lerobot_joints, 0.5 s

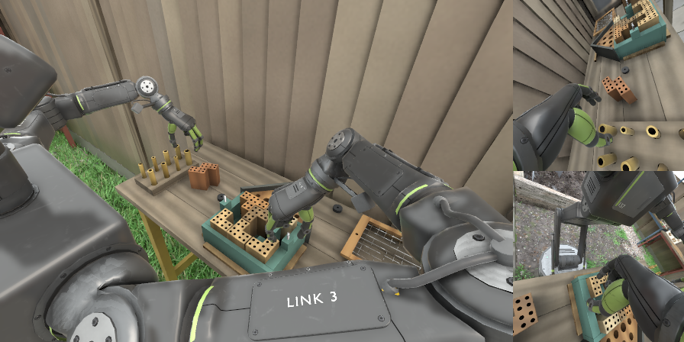R joints -53 127 51 106 145 -82 -100, 349 -222 159, 1 -1 -100, -72 69 -2, 29, tips 15 16 124, 15 76 125, 6 44 73, -10 40 65, -21 40 59. L joints 83 66 -78 93 111 -67 -41, 488 289 124, 0 0 -100, -44 90 0, 70, tips 15 -5 124, 24 -89 125, 6 -89 125, -10 -40 66, -22 -39 59. Torso joints 383. Base. Camera 35 -377 593, 63 48 -60, 61 -79 1
{"right_j1.pos": -52.7, "right_j2.pos": 126.7, "right_j3.pos": 51.2, "right_j4.pos": 106.0, "right_j5.pos": 145.2, "right_j6.pos": -81.7, "right_j7.pos": -99.7, "right_grip.pos": 30, "right_thumb_x.pos": 15.3, "right_thumb_y.pos": 16.4, "right_thumb_z.pos": 124.0, "right_index_x.pos": 15.4, "right_index_y.pos": 76.3, "right_index_z.pos": 125.2, "right_middle_x.pos": 6.1, "right_middle_y.pos": 43.5, "right_middle_z.pos": 73.3, "right_ring_x.pos": -10.1, "right_ring_y.pos": 40.4, "right_ring_z.pos": 65.3, "right_little_x.pos": -21.4, "right_little_y.pos": 39.5, "right_little_z.pos": 59.0, "left_j1.pos": 83.3, "left_j2.pos": 66.4, "left_j3.pos": -77.7, "left_j4.pos": 93.3, "left_j5.pos": 111.3, "left_j6.pos": -67.2, "left_j7.pos": -41.2, "left_grip.pos": 72, "left_thumb_x.pos": 14.8, "left_thumb_y.pos": -4.6, "left_thumb_z.pos": 124.4, "left_index_x.pos": 23.8, "left_index_y.pos": -89.0, "left_index_z.pos": 125.4, "left_middle_x.pos": 6.0, "left_middle_y.pos": -89.1, "left_middle_z.pos": 125.4, "left_ring_x.pos": -9.7, "left_ring_y.pos": -40.1, "left_ring_z.pos": 66.1, "left_little_x.pos": -21.5, "left_little_y.pos": -38.7, "left_little_z.pos": 59.1, "t1.pos": 383.3, "forward.pos": 0.0, "left.pos": 0.0, "turn_left.pos": 0.0}

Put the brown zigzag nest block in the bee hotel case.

{"right_j1.pos": -39.0, "right_j2.pos": 105.4, "right_j3.pos": 39.1, "right_j4.pos": 114.7, "right_j5.pos": 132.4, "right_j6.pos": -64.5, "right_j7.pos": -62.7, "right_grip.pos": 30, "right_thumb_x.pos": 14.9, "right_thumb_y.pos": 15.9, "right_thumb_z.pos": 124.5, "right_index_x.pos": 15.1, "right_index_y.pos": 77.7, "right_index_z.pos": 125.5, "right_middle_x.pos": 6.1, "right_middle_y.pos": 43.9, "right_middle_z.pos": 74.4, "right_ring_x.pos": -10.0, "right_ring_y.pos": 40.2, "right_ring_z.pos": 65.8, "right_little_x.pos": -21.3, "right_little_y.pos": 38.6, "right_little_z.pos": 59.5, "left_j1.pos": 83.3, "left_j2.pos": 66.3, "left_j3.pos": -77.7, "left_j4.pos": 93.2, "left_j5.pos": 111.3, "left_j6.pos": -67.2, "left_j7.pos": -41.2, "left_grip.pos": 72, "left_thumb_x.pos": 14.8, "left_thumb_y.pos": -4.8, "left_thumb_z.pos": 124.4, "left_index_x.pos": 23.8, "left_index_y.pos": -88.8, "left_index_z.pos": 125.4, "left_middle_x.pos": 6.0, "left_middle_y.pos": -89.0, "left_middle_z.pos": 125.4, "left_ring_x.pos": -9.8, "left_ring_y.pos": -40.0, "left_ring_z.pos": 65.7, "left_little_x.pos": -20.8, "left_little_y.pos": -39.3, "left_little_z.pos": 59.9, "t1.pos": 383.2, "forward.pos": 0.0, "left.pos": 0.1, "turn_left.pos": 0.0}
